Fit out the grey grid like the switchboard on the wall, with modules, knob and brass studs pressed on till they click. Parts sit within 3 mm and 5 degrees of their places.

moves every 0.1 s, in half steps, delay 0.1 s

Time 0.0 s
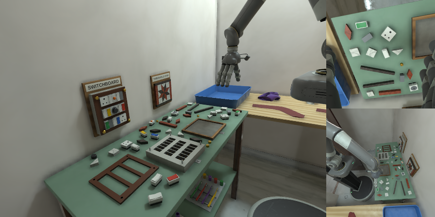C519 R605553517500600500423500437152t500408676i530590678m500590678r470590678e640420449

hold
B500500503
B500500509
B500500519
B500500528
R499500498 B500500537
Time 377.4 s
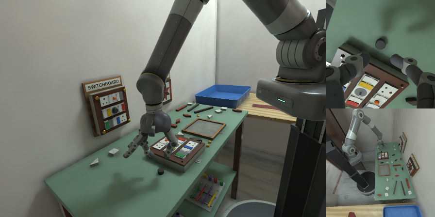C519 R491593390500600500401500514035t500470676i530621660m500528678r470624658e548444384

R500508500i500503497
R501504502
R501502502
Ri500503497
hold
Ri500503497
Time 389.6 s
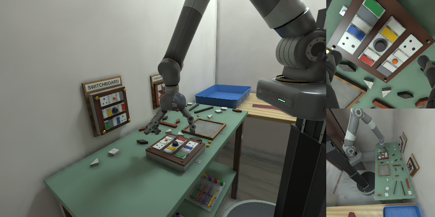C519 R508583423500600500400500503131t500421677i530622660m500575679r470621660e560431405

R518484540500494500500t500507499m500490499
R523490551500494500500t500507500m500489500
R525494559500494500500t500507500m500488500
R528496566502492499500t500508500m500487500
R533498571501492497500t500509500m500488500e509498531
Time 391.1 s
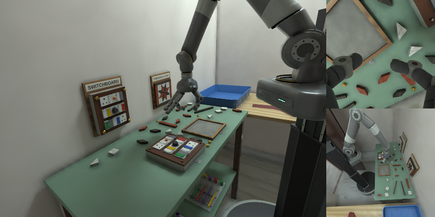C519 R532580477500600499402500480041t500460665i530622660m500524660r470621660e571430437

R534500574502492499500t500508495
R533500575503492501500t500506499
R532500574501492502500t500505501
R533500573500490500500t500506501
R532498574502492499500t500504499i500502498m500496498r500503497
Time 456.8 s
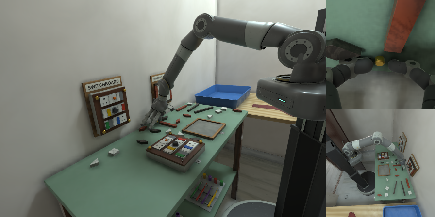C519 R481615520471594514447497415024t500476657i530625657m500522660r470624657e555477468

hold
Rt500504501i500499500m500495500
hold
Rm500495500
Rt500503500m500495500
Rt500503500m500495500
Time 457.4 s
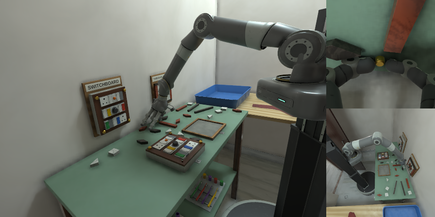C519 R482615519470595514447496415015t500479658i530623658m500517660r470624657e555477468

R500504500t500503500m500495500
Rt500499500m500499499
Rt500501499i500501500m500496498r500497503
R500504500t500502498i500496503m500494496r500493506
Rt500503498i500492507m500493496
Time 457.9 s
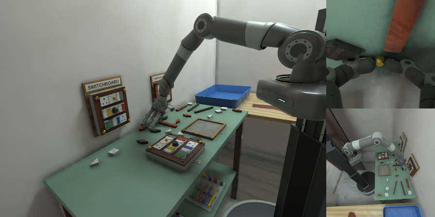C519 R481615519470595514447496415011t500480657i530624658m500515660r470622659e555477469

Rt500504498i500493506m500492496r500492506
Ri500492506m500493497r500492506
Ri500492506r500492506
Rt500505498r500492505
Rt500504499i500492506m500495498r500492505
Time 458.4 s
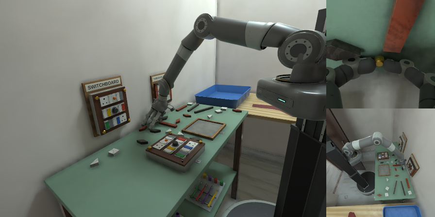C519 R481615519470595513447495415010t500481657i530621660m500513659r470610668e555477469

R503500501t500503499m500496499r500493504
R504492500
R506478499i500492506r500499500
R511462495t500503499i500492506m500496498r500502499
R521450483t500504499i500492505m500495498r500500501
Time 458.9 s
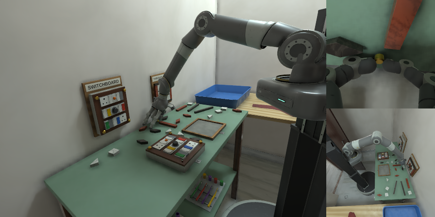C519 R483610519470594514447496415008t500481657i530613666m500513660r470604671e556472468

R536446464t500502500i500492505m500497499r500499501
R536452438t500502499r500499500
R518464409r500501499
R491478391t500503499i500498501m500496498r500501499
R469490386t500503498i500496502m500495497r500498501
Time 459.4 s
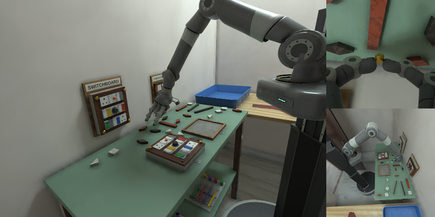C519 R488599499470594515447497415008t500482658i530605671m500513660r470605671e558455456

R458498387t500504498i500494503m500494497r500494503
R453500390t500503498i500494503m500495497r500494503
R453500390t500504498i500494503m500494497r500494503e453494409
R452500390r500495502e456498406
R452500388t500505497i500496502m500493496r500496502e460502406
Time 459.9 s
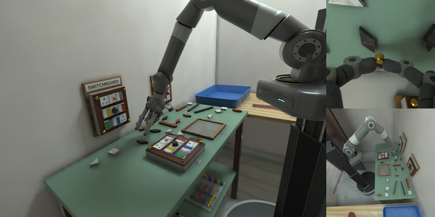C519 R475599468471594514447497415008t500482658i530598675m500513660r470598675e546452433

R452500390e468504407
R452500390m500492496e471508405
R453500391e476512405
R454504398
R457508412
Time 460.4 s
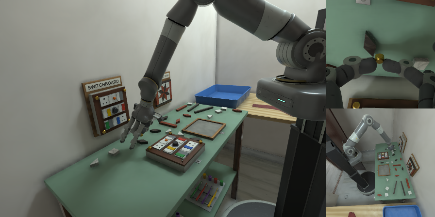C519 R462599438471595515447497415008t500482658i530595676m500513660r470595676e538455407

R460518437
R466528468
R478530491500498500500t500505498m500493497r500499500
R488524499t500503499m500495498r500501500
R496514500i500502499m500496498r500503499
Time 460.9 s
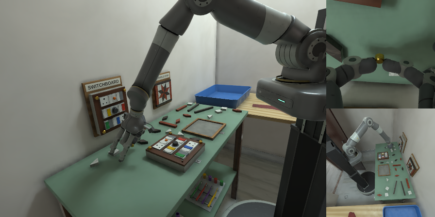C519 R454605429471595515448497415008t500482658i530595676m500513660r470595676e533463400

Ri500506497r500507497
R501500502i500508496r500508496
Ri500508496r500507496
Ri500506497r500506497
Ri500506497r500506497
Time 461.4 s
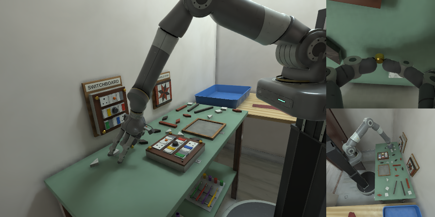C519 R454606430471595514448497415008t500482658i530604672m500513660r470604672e533463400

Ri500505497r500505497
Ri500505497r500505497
Ri500505496r500505496
Ri500505496r500505496
Ri500505496r500505496
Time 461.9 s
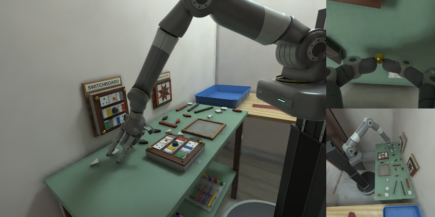C519 R455606430471595514448497415008t500482658i530611667m500513660r470612667e533463400

Ri500505496r500505496
hold
hold
hold
R500502500501500502500
R500506500
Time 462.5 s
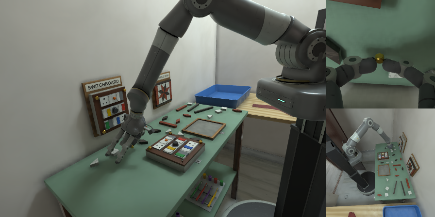C519 R454606430471594514448497415008t500482658i530616663m500513660r470617663e533463400

R500510500502500504500
R500514500502500508500
R502520499
R500524500502500504500
R500524500
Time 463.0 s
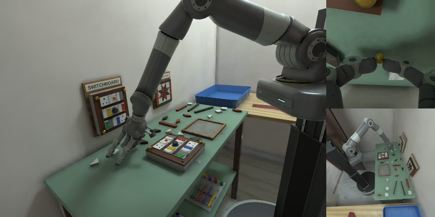C519 R454610430467593516448496415008t500482658i530616663m500513660r470617663e532466400

R500518500
R500510500
R500506500
R500506500i500503498r500505496
Ri500504497
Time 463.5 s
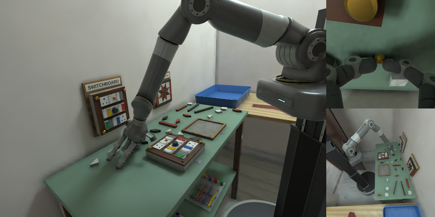C519 R454614430466593516448496415008t500482658i530617662m500513660r470617663e531468401

Ri500504497
Ri500503497r500503498
Rt500502499i500501499m500497498r500501499
Rt500501500i500499501m500499500r500499500
Rt500499500m500501500r500498501
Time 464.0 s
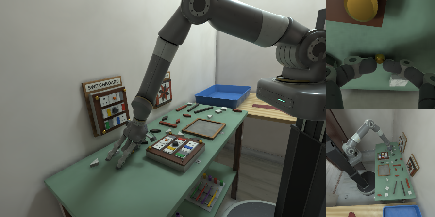C519 R454614430466593516448496415008t500482658i530621659m500513660r470622659e531468400

Rt500497500m500502500
Rt500496500m500504500
Rt500495500m500505500
Rt500494500i500501499m500508500r500502499
R500500500500500500500t500496500i500503498m500506500
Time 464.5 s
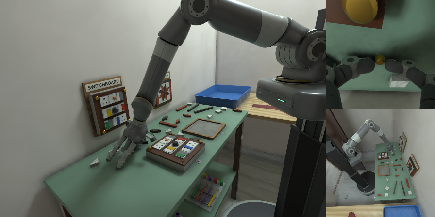C519 R454614430466593516448496415018t500477658i530621660m500519660r470621659e531468401

Rt500498500i500504497r500502499
Rr500502499
hold
hold
hold
R502492499
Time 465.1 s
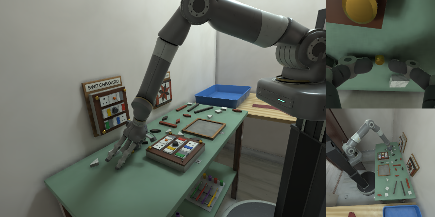C519 R454614430466593516448496415024t500475658i530624657m500523660r470625657e531468401

R505484497
R509470496
R511458495
R509440496499502498500
R505430497495506494500
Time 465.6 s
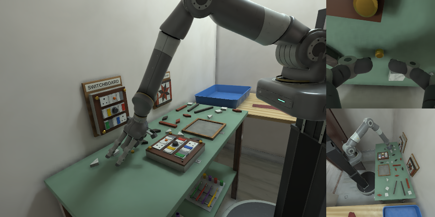C519 R456606429466593516448496415024t500475658i530624657m500523660r470625657e535460399

R498444501488516484500
R492464506480526472500
R487482506477530467500
R488492508480530468500
R493504504483526475500
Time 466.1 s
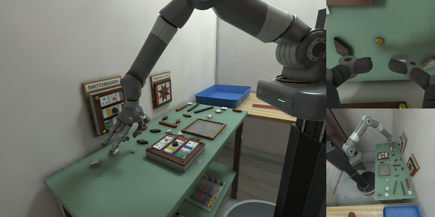C519 R455595429488599506431496427024t500475658i530624657m500523660r470625657e533462403

R495514503489518483500
R497518504495508489500
R498516501
R501512497
hold
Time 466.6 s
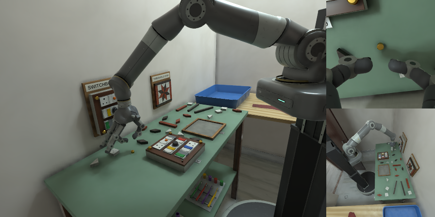C519 R455599430500600500423500436024t500475658i530624657m500523660r470625657e530470405

hold
hold
R500504500
R500512500
R500522500
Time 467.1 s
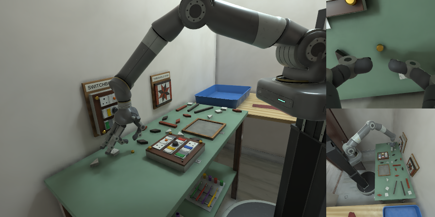C519 R455600429500600500423500436024t500475658i530624657m500523660r470625657e530471405

R499532503
R499542503
R501550502
R500546500
R500536500
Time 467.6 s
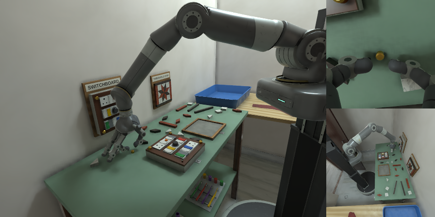C519 R455612430500600500423500436024t500475658i530624657m500523660r470625657e527479406

R500524500
R502514499
hold
hold
hold
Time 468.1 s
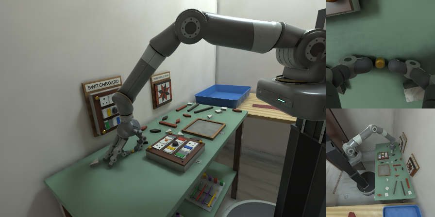C519 R455615429500600500423500436024t500475658i530624657m500523660r470625657e526481407

R497502499t500506500m500495500
hold
R500502500m500495500
R502504499t500503500m500495500
Rt500503500m500495500
R500506500t500498500m500499500
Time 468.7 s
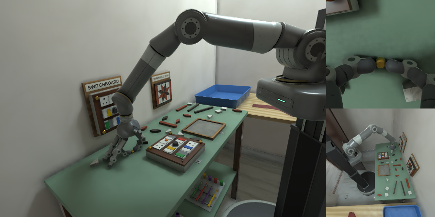C519 R455616429500600500423500436013t500480658i530624657m500517660r470625657e526482407

Rt500500499i500498502m500497498r500499501
R500508500t500503498i500493506m500494497r500495504
Rt500505498m500492496r500491508
R503504501i500492506
R503498501t500506498i500492506m500492497r500492506
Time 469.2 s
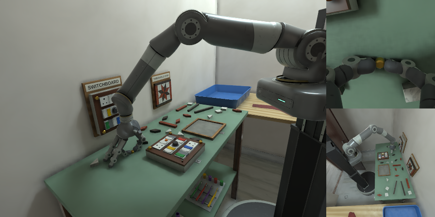C519 R454616429500600500424500436011t500481657i530621660m500515659r470621661e526482407

R503488501i500492506r500492506
R503468501i500492506m500491497r500492506
R502448499t500506498i500492505m500490496r500492505
R505430496500502500500i500492505r500492505
R517420489499504498500i500492505r500492505
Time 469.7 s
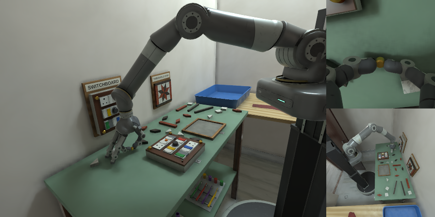C519 R455607429499600500423499436010t500481657i530609668m500514660r470609669e529473406

R548432470501508497500i500492505r500492505
R580454450503512496500i500492505r500493504
R598476436502514495500i500493504r500496502
R603490434502516495500
R604500435502516495500r500498501
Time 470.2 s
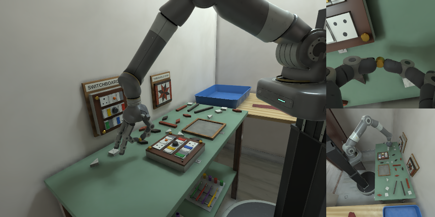C519 R473594417501600501417501444010t500481658i530598675m500515660r470600674e540452396

R605502433502516495500
R603502434502516495500
R600502435502514495500e540466449
R592504442502514495500e534474452
R578510450501512497500
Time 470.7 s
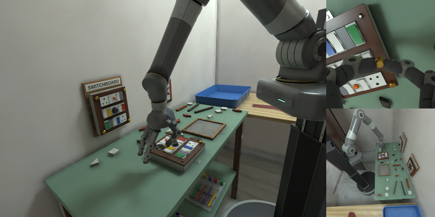C519 R502594399504600502410505457010t500481658i530597676m500515660r470598675e551441383

R555522466501508497500
R532532480500504496500
R514530488
R504520498
R501510502
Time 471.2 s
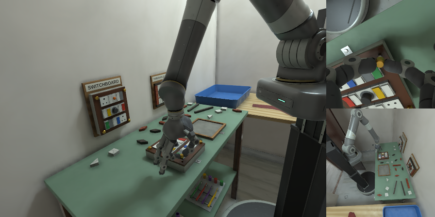C519 R513601392507600503408507462010t500481658i530597676m500515660r470598675e550443379

hold
hold
hold
R500502500
R499506503
R499512503
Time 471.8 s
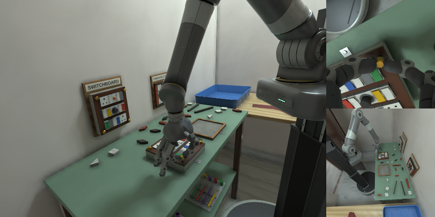C519 R513602393507600502408507462010t500481658i530597676m500515660r470598675e549444380

R501516502
R501514502
R500508500
R500504500
hold
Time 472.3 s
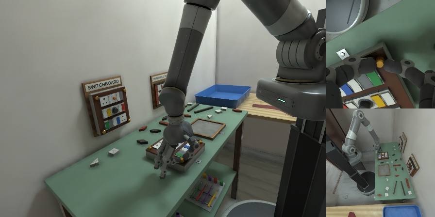C519 R513605393507600502408507462010t500481658i530597676m500514660r470598675e547446380

hold
R500500500t500503499m500495498
R500498500t500499500m500499500
Rt500498500m500501500
R500498500t500497500m500503500
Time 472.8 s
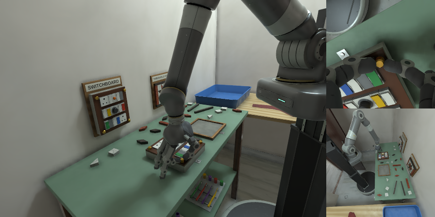C519 R513605393507600502408507462012t500480658i530597676m500515660r470598675e548446380

Rt500496499m500504499
R500496500t500494500i500508496m500508500r500508496
R500490500t500496500i500516491r500515491
R500486500499502503500i500521487r500515490
R502486499497502508500i500516488r500512491
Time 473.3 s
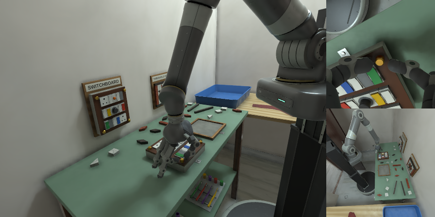C519 R513603393506600502408506462025t500475658i530611668m500523660r470610669e549444381

R502488499495500513500i500511491r500513490
R503492501i500509492r500511491
Ri500508493
R499500498r500504497
Ri500503497
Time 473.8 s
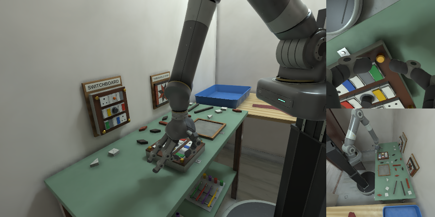C519 R513601393500600500407500462026t500474658i530620661m500524660r470624657e551441384

Rt500504500i500505496m500496500
Rt500505500m500495500
R500502500m500495500
R500504500t500504500m500495500
Rt500503500m500495500
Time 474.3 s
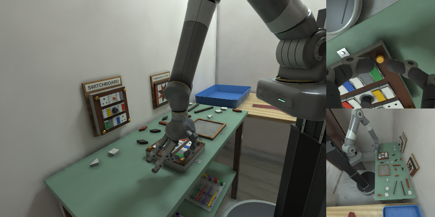C519 R513602393500600500407500462017t500479658i530623659m500519660r470625657e551441384

R500502500t500503500m500495500
R500504500t500504500m500495500
R500506500t500504500m500495500
R500508500t500504500m500495500
R500512500t500501500m500498500
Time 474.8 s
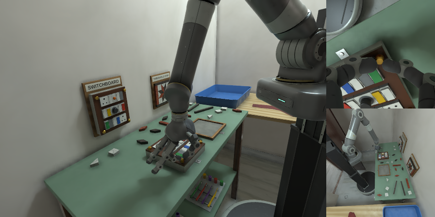C519 R513602393500600500407500462007t500482658i530623659m500513660r470625657e550442384

R500520500t500503498i500501499m500495497r500499501
R500524500i500499501r500497503
R500524500t500503499i500497502r500496504
R502522499i500497502r500496504
hold
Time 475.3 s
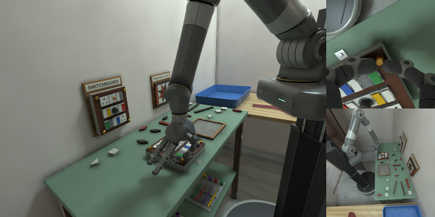C519 R513604393500600500407500462008t500481656i530620661m500513658r470621660e549443385

Ri500495504r500498502
hold
R502518499t500502501i500497503m500496501
R502512499t500501500i500501499m500498500
R502502499t500499500i500503497m500501500r500501499
R502482499t500498500m500502500
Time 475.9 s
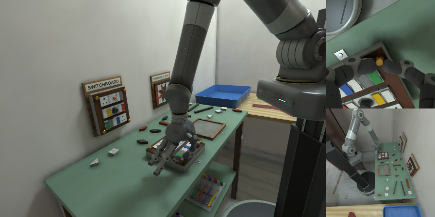C519 R513604393500600500407500462008t500481656i530616664m500513658r470618663e549443385

R502456499t500496500i500499500m500504500
R501430502t500489501i500501499m500513501r500505496
R501414502t500483505i500504497m500521506r500505496
R502400504500498500500t500481513i500513489m500527518r500505496e575440494
R504388509500492500500t500475519i500515487m500526519r500505495e583440502
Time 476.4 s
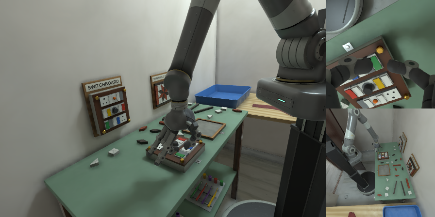C519 R513587393499600500407499462035t500470658i530611668m500528661r470620661e564430384

R509386518499484498500t500482515i500512490
R514390533501476497500i500509492r500504497
R521410552502462499500i500505496m500502501r500503497
R529434568502450499500i500503497r500505496
R533464577501442497500t500500499r500502498
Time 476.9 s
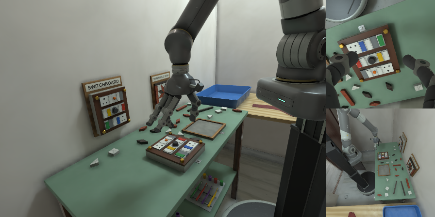C519 R517559402499600500420499440079t500447677i530623659m500550678r470623659e586416394

R535486581501438497500
R533498582502438499500t500499500
R536500583502438499500
R536500583502438499500
R535502581502438499500
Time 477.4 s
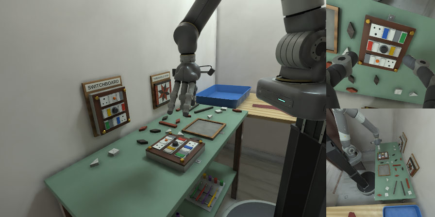C519 R527555424499600499467499405079t500448676i530625657m500550678r470624657e592414403

R535502581502438499500
R534502579502440499500
R531506572502444499500
R525512561502452499500
R518522545502466499500
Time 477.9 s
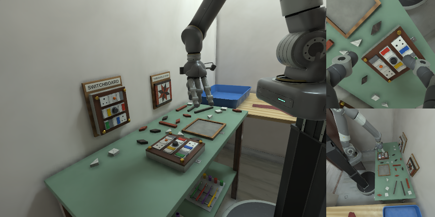C519 R536556445500600500523500403079t500448676i530625657m500550678r470624657e592414410

R511530526500480500500
R505528511500490500500
R502520504
R502510499
hold
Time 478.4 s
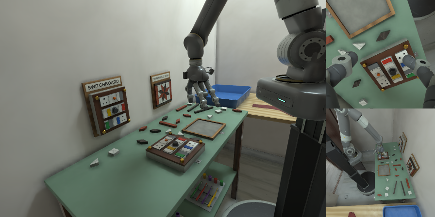C519 R538563450500600499537500407079t500448676i530625657m500550678r470624657e587416413

R500500500
hold
hold
hold
hold
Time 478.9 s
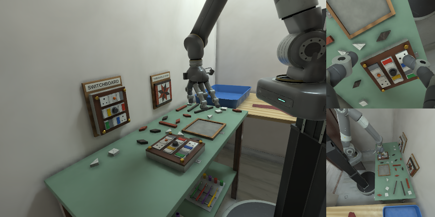C519 R538563450500600500537500407079t500448676i530625657m500550678r470624657e587416413

hold
hold
hold
hold
hold
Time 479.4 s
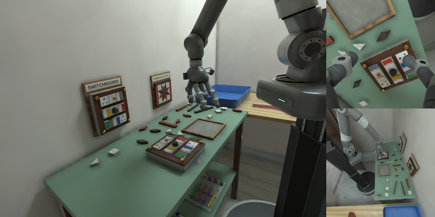C519 R538563450500600500537500407079t500448676i530625657m500550678r470624657e587416413

done
